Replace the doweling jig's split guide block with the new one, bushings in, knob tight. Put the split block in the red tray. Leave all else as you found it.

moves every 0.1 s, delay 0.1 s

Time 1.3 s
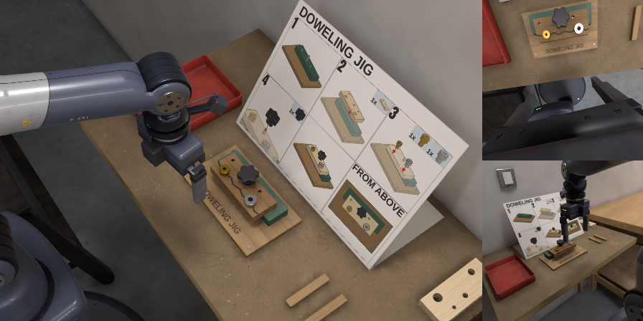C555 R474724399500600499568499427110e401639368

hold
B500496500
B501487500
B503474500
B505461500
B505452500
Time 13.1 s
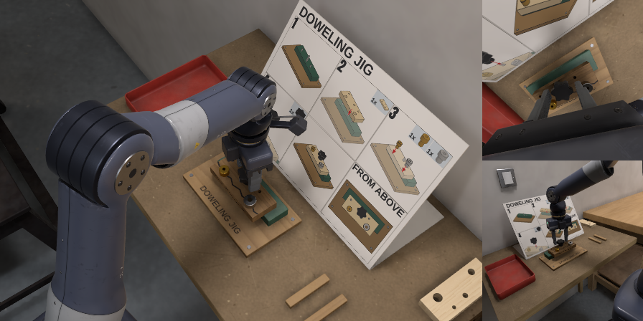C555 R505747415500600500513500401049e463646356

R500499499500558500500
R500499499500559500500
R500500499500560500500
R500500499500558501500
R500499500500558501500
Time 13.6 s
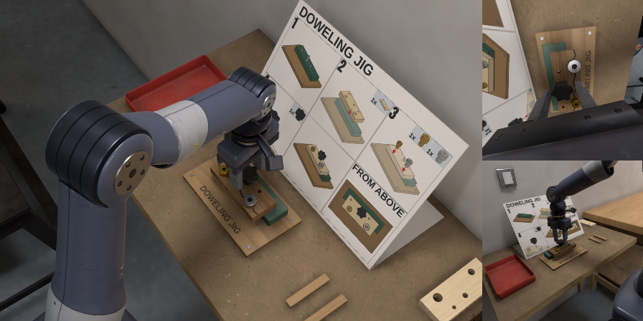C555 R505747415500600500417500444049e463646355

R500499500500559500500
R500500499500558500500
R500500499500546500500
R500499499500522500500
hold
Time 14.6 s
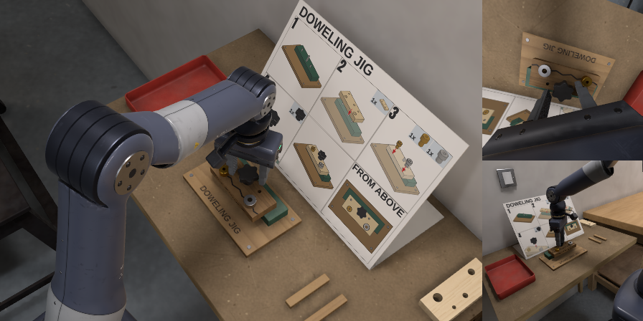C555 R505747415500600500407500538049e463646355

R500500499500500500460
R500499499500500500460
hold
hold
R500499499500487500500
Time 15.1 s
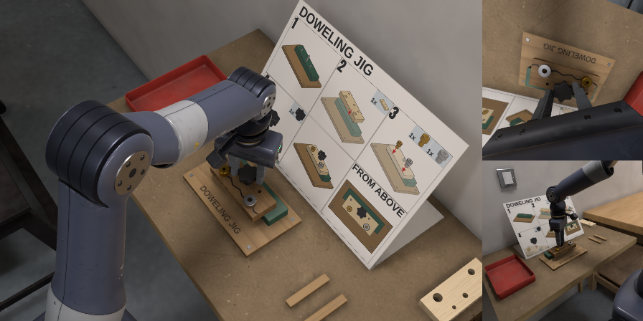C555 R505747415500600500407500537039e463646355

R500499499500463500500
R500499499500446500500
R500499499500442500500
R499499499501441500500
R499499499501441500500
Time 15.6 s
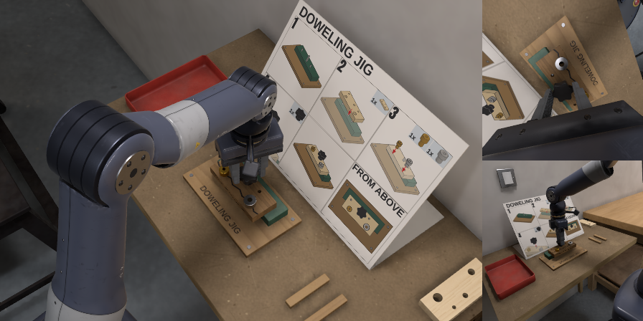C555 R505747415500600500414500448039e463646355

R499499499501441499500
R499499498501441499500
R499499498501440499500
R499499498501441499500
R499499498501441500500
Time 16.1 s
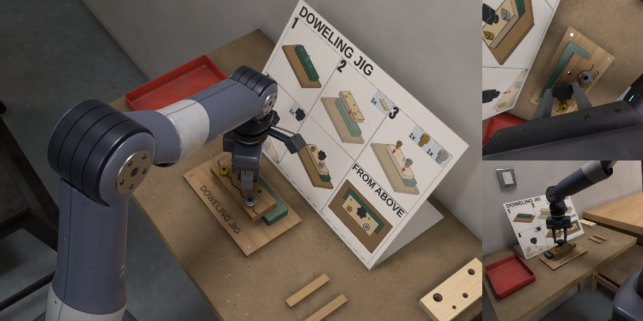C555 R505747415500600499510499400039e463646356

R499499498501442500500
R499499498501441500500
R499499497501442500500
R500499497501440500500
R500499497501441500500
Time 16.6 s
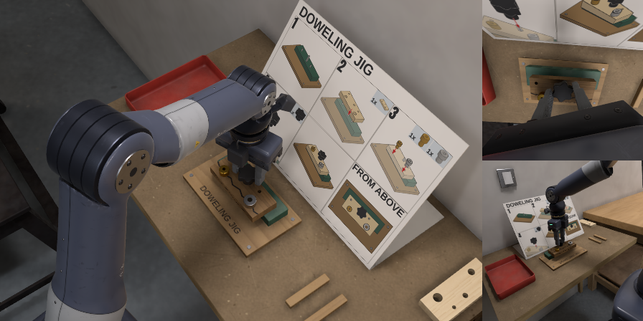C555 R505747415500600500594500465039e463646356

R500499497500442500500
R500499497500441500500
R500499497500441500500
R501499498500441499500
R501499498500440499500
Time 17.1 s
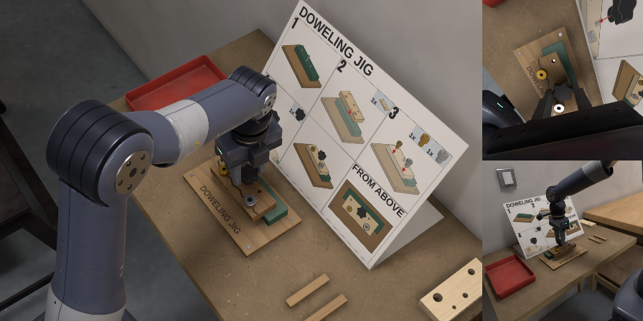C555 R505747415500600500572500569039e463646356

R501499498500441499500
R501499498501440499500
R501499498501442499500
R501499499501440499500
R501499499501441499500
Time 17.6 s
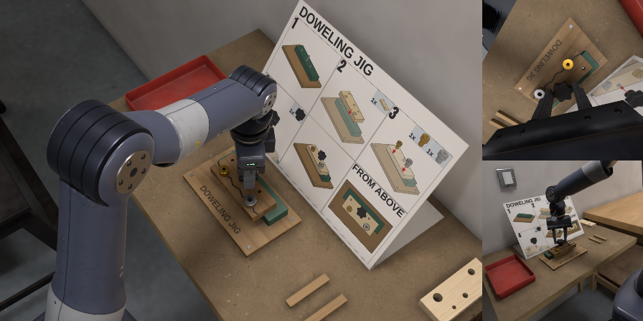C555 R504747415499600499469501595039e463646356

R501499499501455499500
R501499499501479499500
hold
hold
R500499499501500500510
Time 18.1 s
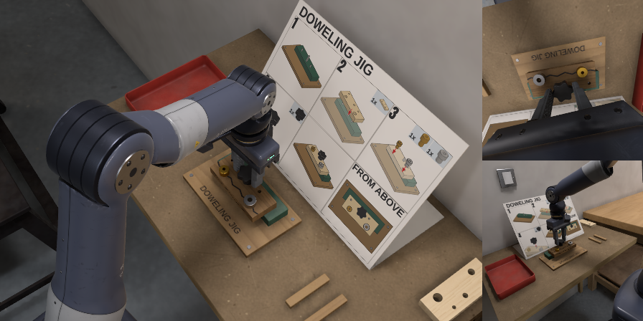C555 R505747415500600499433501575039e463646356

hold
hold
hold
R500500500501505500500
R500500500500525500500
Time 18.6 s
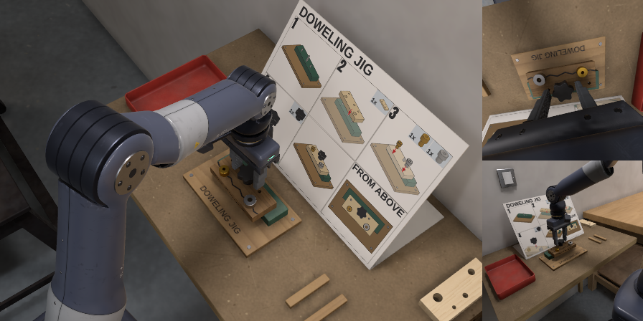C555 R505747415500600500436500577049e463646355

R500499499500547500500
R500499499500558500500
R500500499500558501500
R500500499500559501500
R500499499500559500500
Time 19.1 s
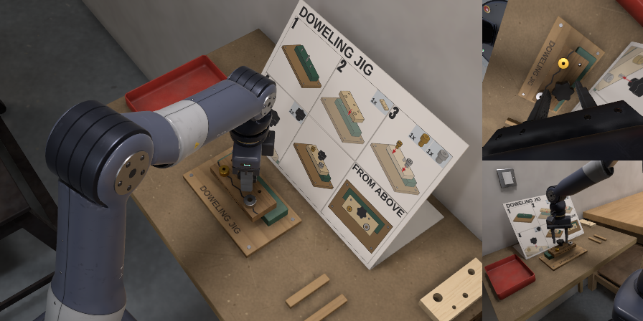C555 R505747415500600500531500595049e463646355

R500499499500559500500
R500500499500559501500
R500500499500559501500
R500499500499558501500
R500499500500559501500
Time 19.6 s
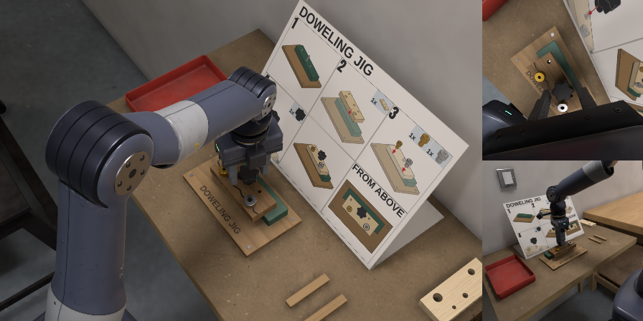C555 R505747415500600500599500514049e463646355

R500500499500559500500
R500500498500559500500
R499499499500560501500
R500499500500558501500
R500500500500558500500
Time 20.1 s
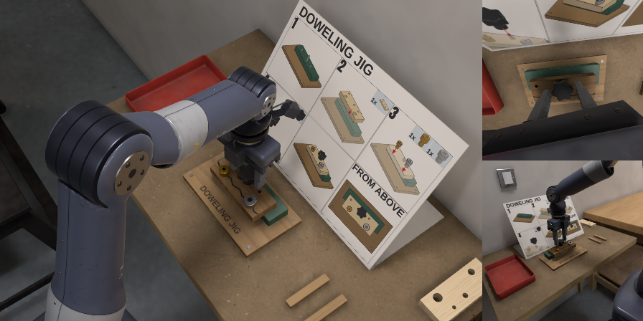C555 R505747415500600500555500417049e463646355

R500500499500559500500
R500499499500559501500
R500499499500558501500
R500500499500558501500
R500500499500560500500
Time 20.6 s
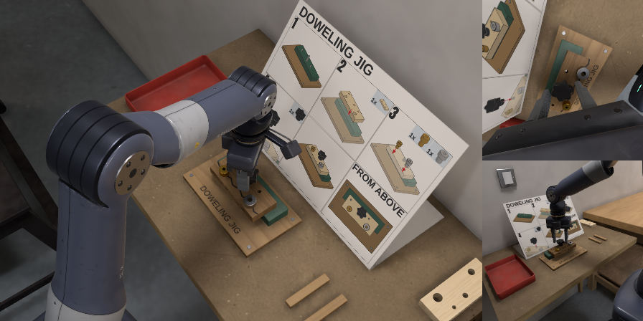C555 R505747415500600500450500413049e463646355

R500499499500560500500
R499499499500560500500
R500500499500559501500
R500500500500558501500
R500499500500555500500
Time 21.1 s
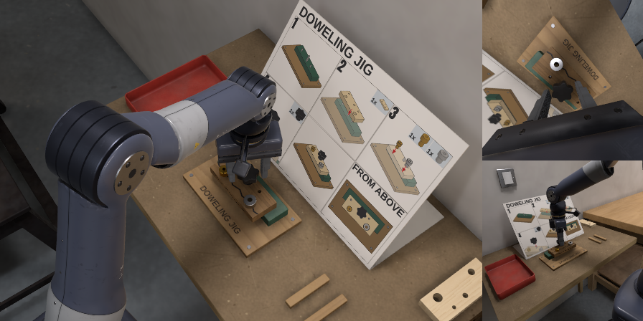C555 R505747415500600500400500509049e463646355

R500499499500533500500
R500500499500512500500
R500500499
hold
R500499499500499500460
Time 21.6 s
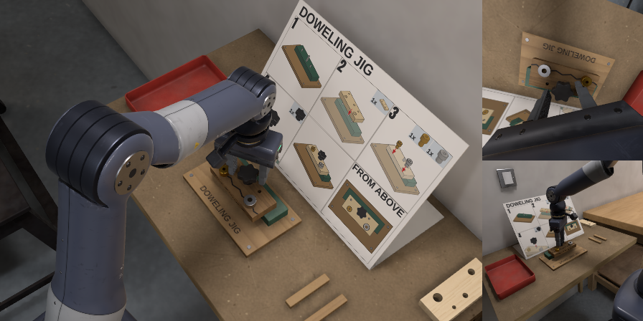C555 R505747415500600500407500538049e463646355

R500499499500499500460
R500499499500500500460
R500499499500500500460
R500499499500496500500
R500499499500475500500
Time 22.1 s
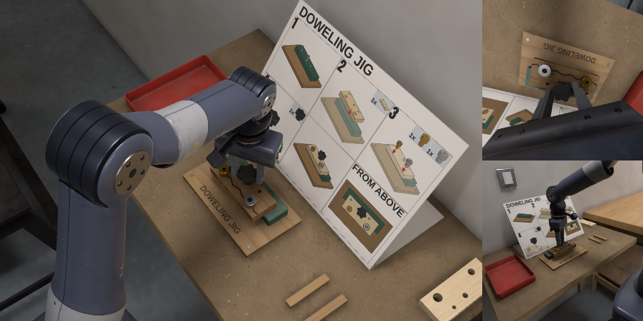C555 R505747415500600500406500535039e463646355

R500499499500453500500
R499499499500443500500
R499499499501441499500
R499499499501440499500
R499499499501440499500
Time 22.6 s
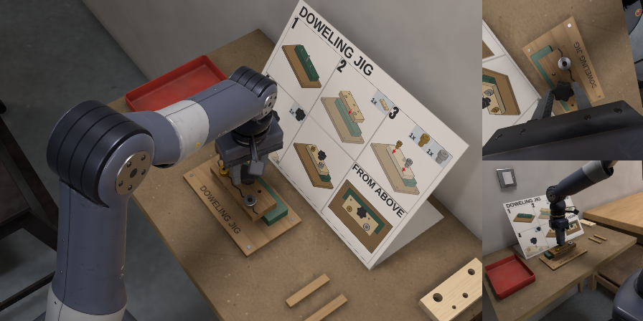C555 R505747415500600500421500439039e463646355

R499499498501441499500
R499499498501441499500
R499499498501441499500
R499499498501441499500
R499499498501441500500
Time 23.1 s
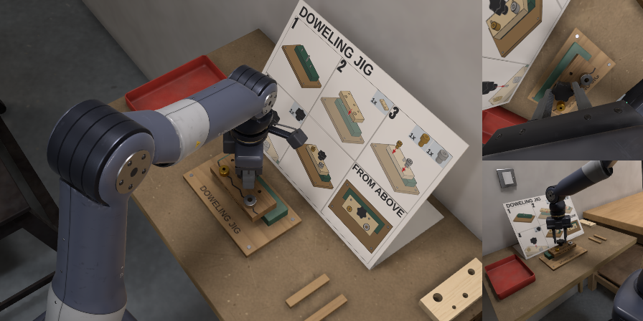C555 R505747415500600499521499402039e463646356

R499499498501441500500
R499499497501440500500
R500499497501441500500
R500499497500442500500
R500499497500441500500
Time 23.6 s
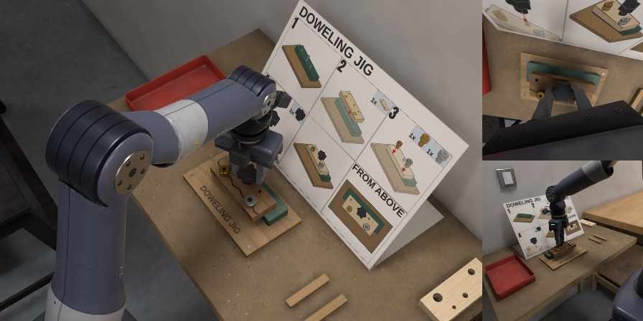C555 R505747415500600500597500476039e463646355

R500499497500442500500
R500499497500441500500
R500499498500441500500
R501499498500442499500
R501499498500441499500
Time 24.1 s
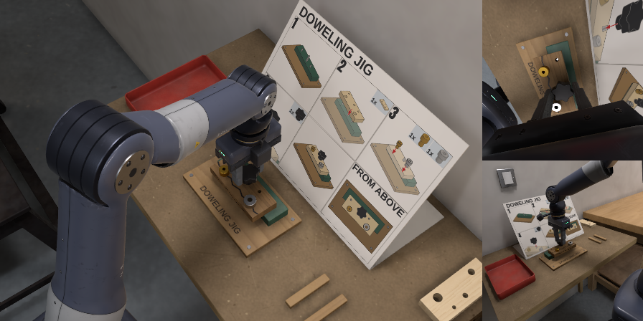C555 R505747415500600500565500576039e463646356

R501499498500441499500
R501499498501442499500
R501499499501442499500
R501499499501440499500
R500499499501446499500
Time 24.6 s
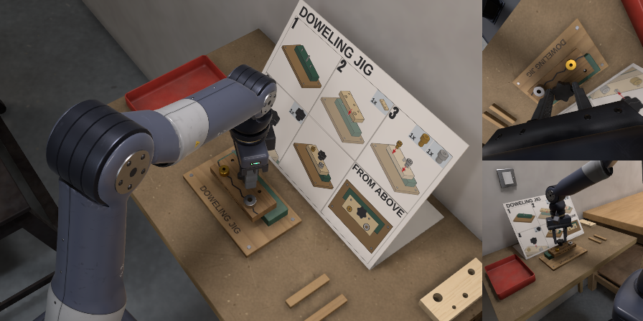C555 R505747415500600499460501592039e463646356

R500499499501465500500
R500499499501487500500
hold
hold
R500499499501500500510
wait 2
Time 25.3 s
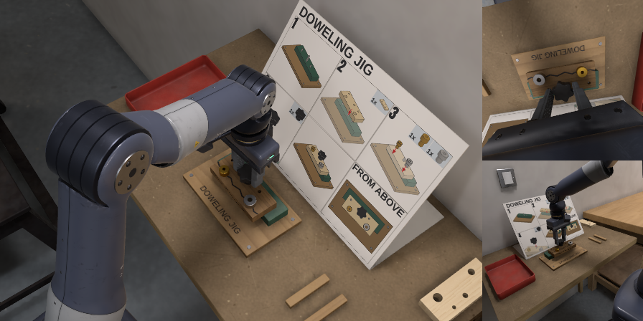C555 R505747415500600499433501575039e463646355

hold
hold
hold
R500500500500514500500
R500500500500537500500
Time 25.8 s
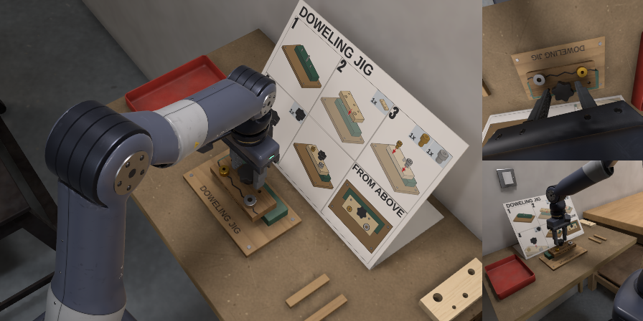C555 R505747415500600500440500580049e463646355

R500500499500553500500
R500499499500558501500
R500499499500559501500
R500500499500559500500
R500500499500559500500
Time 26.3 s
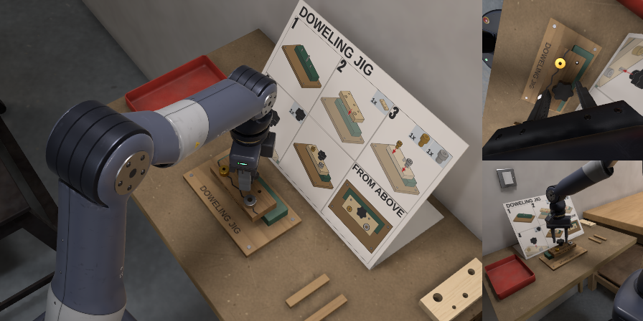C555 R505747415500600500542500591049e463646355

R500499499500558500500
R500499499500559501500
R500499499500559501500
R500500499500559501500
R500500500500560500500
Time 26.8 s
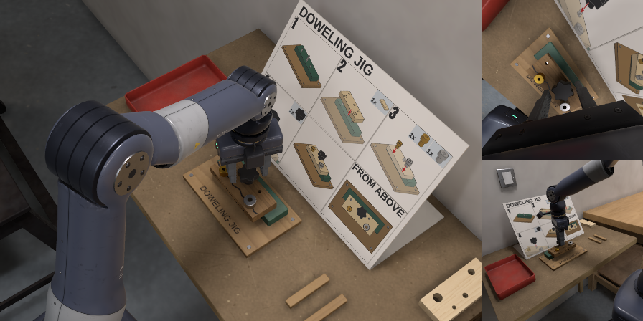C555 R505747415500600500600500503049e463646355

R500499500499560500500
R499499499500558501500
R500500499500559501500
R500500499500558501500
R500499499500558500500
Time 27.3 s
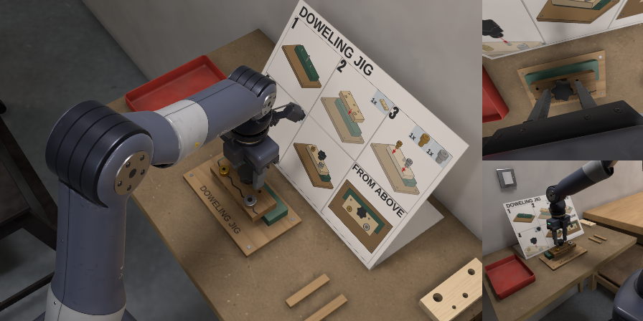C555 R505747415500600500545500411049e463646355

R500499499500558500500
R500499499500558500500
R500500499500558501500
R500500500500558501500
R500499500500559500500
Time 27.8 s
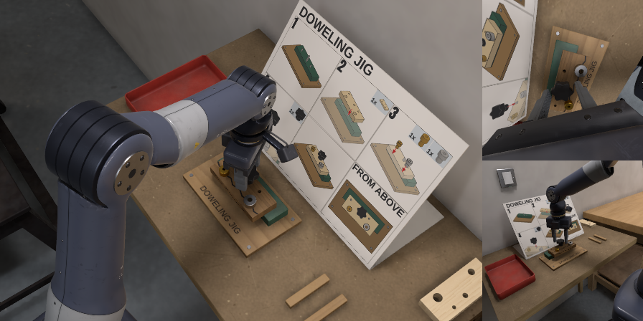C555 R505747415500600500440500420049e463646355

R499499499500558500500
R500499499500559500500
R500500499500558500500
R500500499500559501500
R500499499500545501500
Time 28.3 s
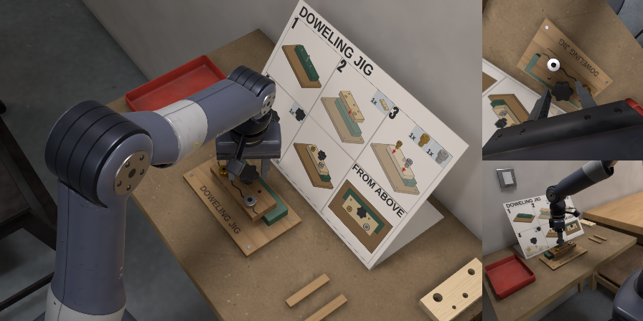C555 R504747415500600500402500518049e463646355

R500499499500522500500
hold
R500500499500501500500
R500500499500500500500
hold
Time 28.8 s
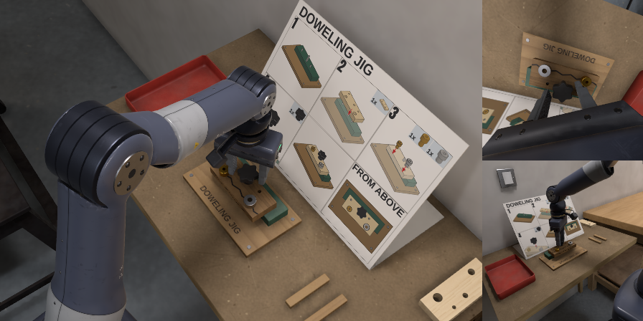C555 R505747415500600500407500538049e463646355

R500499500500500500460
R500499500500500500460
R500499499500500500460
R499500499500500500460
hold
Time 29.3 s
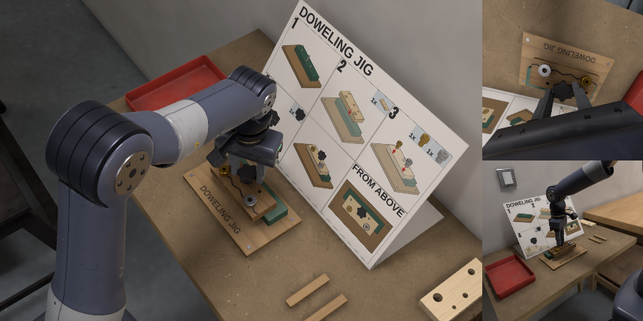C555 R505747415500600500407500537039e463646355

hold
R499500499500486500500
R499499499500463500500
R499499499500446500500
R499499499501441500500
R499499498501441500500
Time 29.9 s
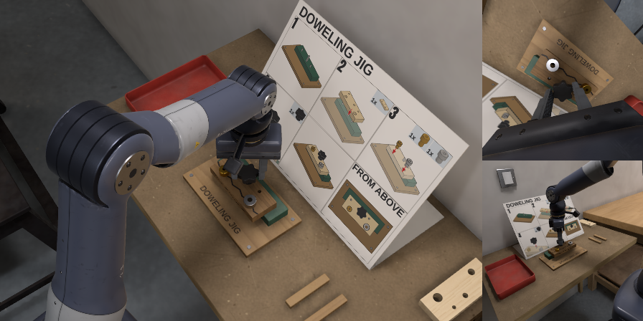C555 R505747415500600500402500479039e463646355

R499499498501441499500
R499499498501441499500
R499499498501439499500
R499499498501440499500
R499499498501441499500
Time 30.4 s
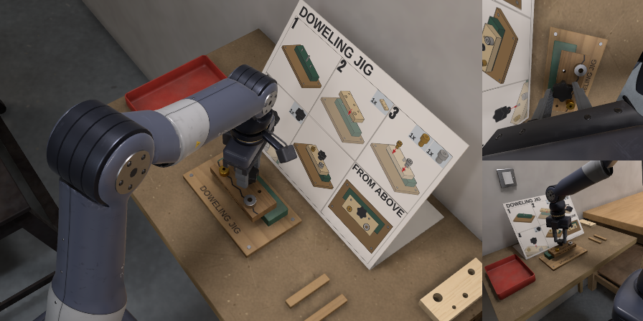C555 R505747415500600499475499403039e463646355

R500499498501439500500
R500499498501441500500
R500499498501440500500
R500499498501440500500
R500499498500440500500
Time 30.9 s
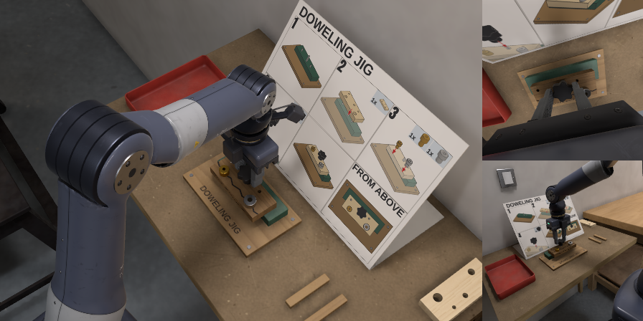C555 R505747415500600500577500436039e463646355

R500499498500441500500
R500499498500440500500
R500499498500441500500
R500499498500441500500
R500499498500440500500
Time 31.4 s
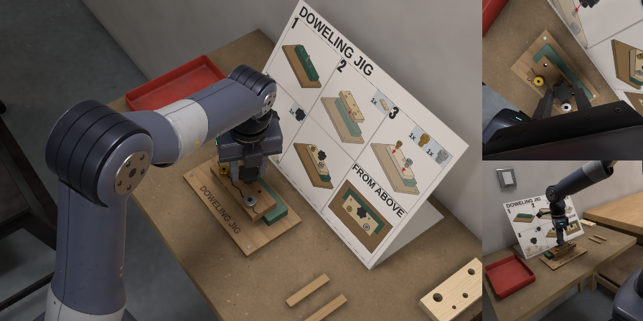C555 R505747415500600500591500541039e463646355

R500499498500441499500
R500499499501441499500
R500499499501440500500
R500499499501440499500
R500499499501441499500
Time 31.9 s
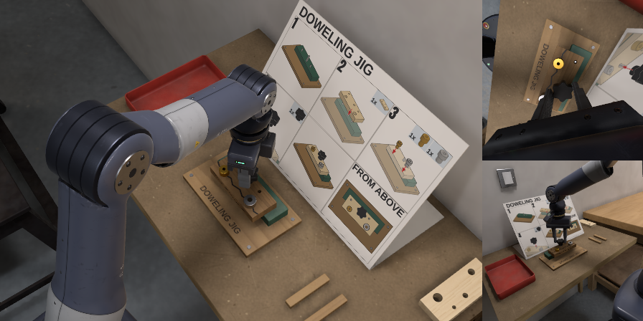C555 R505747415500600499503501600039e463646355

R500499499501442500500
R500499499501453500500
R500499499501478500500
R500499499501495500500
hold
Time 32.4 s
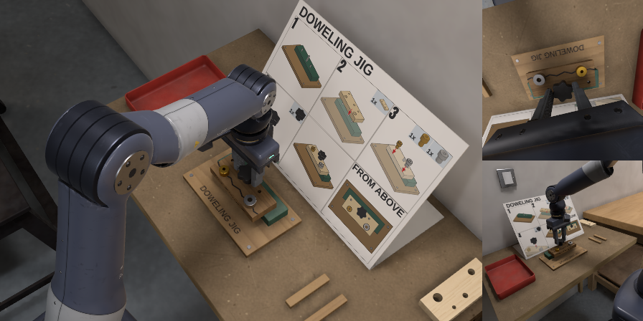C555 R505747415500600499434500575039e463646355

hold
R500499499501500500510
hold
hold
hold
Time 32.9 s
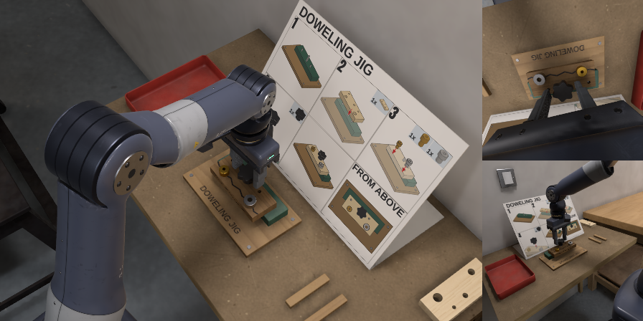C555 R505746415500600500434500575049e463646355

R500500500500513500500
R500500499500536500500
R500500499500553501500
R500499499500558501500
R500499499500558500500
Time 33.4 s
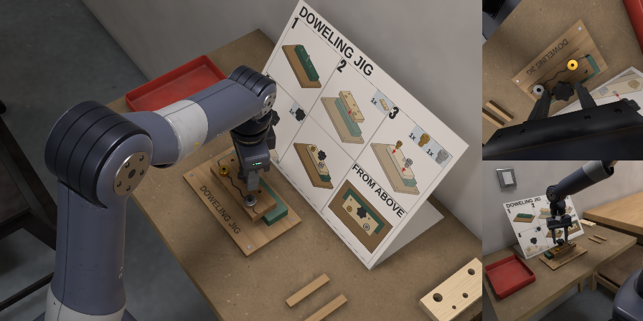C555 R505747415500600500498500600049e463646355

R500499499500557500500
R500500500500558501500
R500500500500558501500
R500500499500558501500
R500499499500557500500
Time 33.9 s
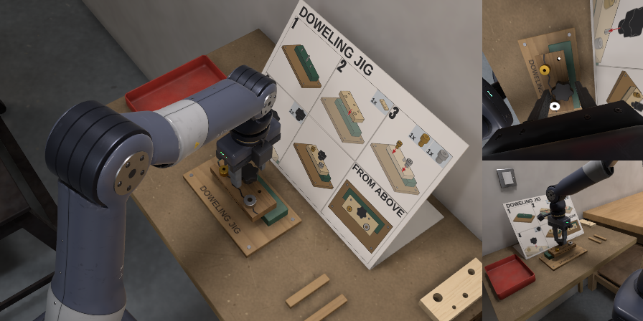C555 R505747415500600500588500548049e463646355

R500499499499544500500
R500499499500522500500
hold
hold
R500500499500500501500
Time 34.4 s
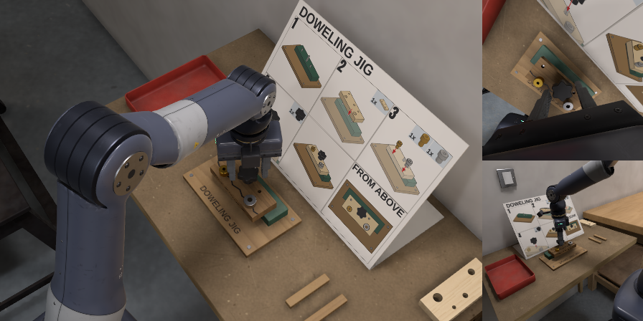C555 R505746415500600500600500509049e463646355

hold
hold
R500499499500500499460
R500499499500500499460
R500500500500500500460
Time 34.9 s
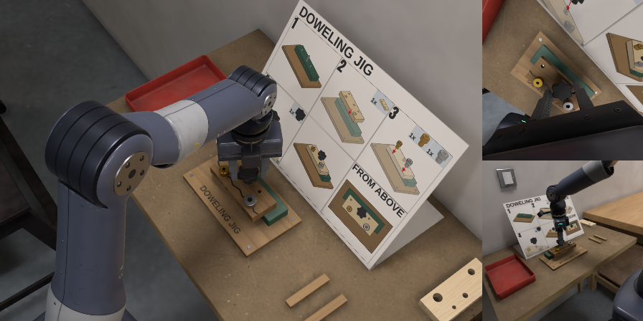C555 R505747415500600500600500509039e463646355

R500500500500500500490
R500500500500487500490
R500500500500463500490
R500500500500447500500
R500500500500442500500
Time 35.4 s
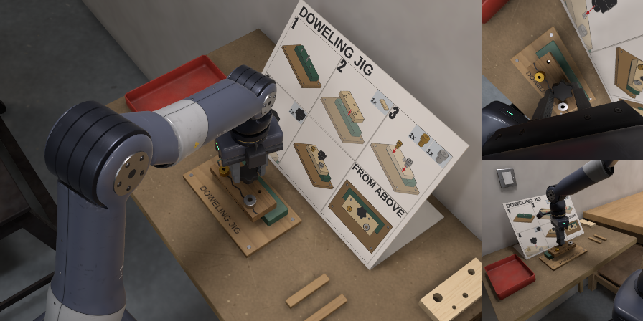C555 R505747415500600500585500553038e463646355

R499500500500442500500
R499500500500443500500
R499500499501443499500
R498500499501442499500
R498500499501442500500
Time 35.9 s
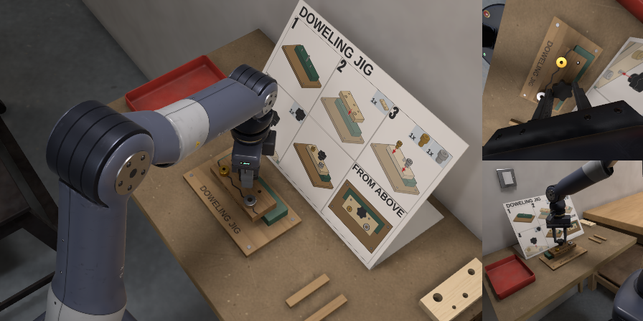C555 R505746415500600500491500600038e463646355

R498500499501443500500
R498499498501455500500
R499498498501479500500
R499497498
hold
